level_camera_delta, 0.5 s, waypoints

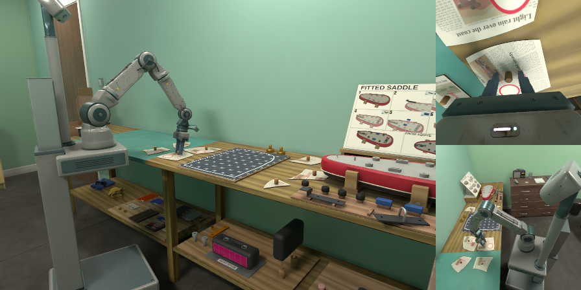R -238 399 1642, -20 98 -10, 51 1 -86, 42. Base. Camera 421, -1 22 98, 100 3 0

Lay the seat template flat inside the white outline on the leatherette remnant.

R500493500500500500458
